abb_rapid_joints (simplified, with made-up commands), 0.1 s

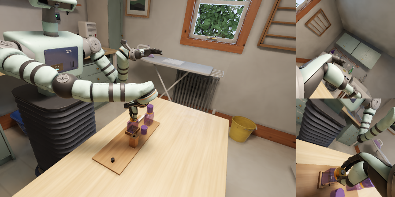R joints 85 12 -48 34 139 -123 -57, 529 9 99, 1 0 -100, -74 68 -1, 21, tips 12 21 104, 20 55 105, 5 56 105. L joints 34 22 -5 137 14 -74 130, 515 179 375, 77 -63 7, -61 -77 -19, 81, tips 13 10 103, 18 -89 104, 3 -89 105. Torso joints 217. Camera 820 -515 518, -35 81 -46, 89 44 10
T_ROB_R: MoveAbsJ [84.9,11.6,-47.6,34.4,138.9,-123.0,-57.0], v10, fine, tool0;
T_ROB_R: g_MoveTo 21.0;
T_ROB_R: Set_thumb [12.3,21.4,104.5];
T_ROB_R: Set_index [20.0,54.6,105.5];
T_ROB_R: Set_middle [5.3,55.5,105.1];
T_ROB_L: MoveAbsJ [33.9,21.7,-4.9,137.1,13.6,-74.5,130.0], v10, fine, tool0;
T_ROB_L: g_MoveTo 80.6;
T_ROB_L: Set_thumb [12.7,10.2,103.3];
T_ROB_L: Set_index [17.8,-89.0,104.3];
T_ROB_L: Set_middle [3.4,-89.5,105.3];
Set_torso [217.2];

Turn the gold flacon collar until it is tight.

T_ROB_R: MoveAbsJ [79.6,17.5,-47.3,48.2,133.0,-111.0,-46.5], v600, fine, tool0;
T_ROB_R: g_MoveTo 5.4;
T_ROB_R: Set_thumb [14.3,41.3,98.7];
T_ROB_R: Set_index [18.6,45.4,102.7];
T_ROB_R: Set_middle [5.2,46.0,101.9];
